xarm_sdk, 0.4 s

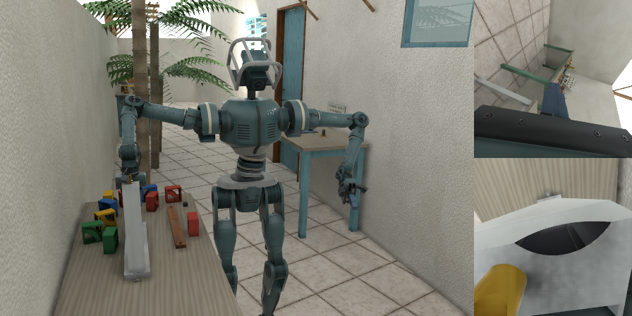R 278 -554 284, -2 0 -100, 1 -100 0, 48. L 402 345 230, 91 -24 -34, 33 -9 94, 0. Base. Camera 1732 -513 865, -93 24 -27, 25 97 0
right.set_servo_cartesian([277.9, -553.7, 283.9, -179.9, 0.9, 0.5])
right.set_gripper_position(370)
left.set_servo_cartesian([402.4, 345.0, 230.3, 110.1, -0.2, 75.2])
left.set_gripper_position(0)
base.move(0.0, 0.0, 0.0)

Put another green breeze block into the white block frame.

right.set_servo_cartesian([277.5, -552.9, 279.9, -179.6, 1.1, 0.5])
right.set_gripper_position(494)
left.set_servo_cartesian([402.2, 345.4, 230.2, 110.1, -0.2, 75.2])
base.move(-0.1, 0.0, 0.0)
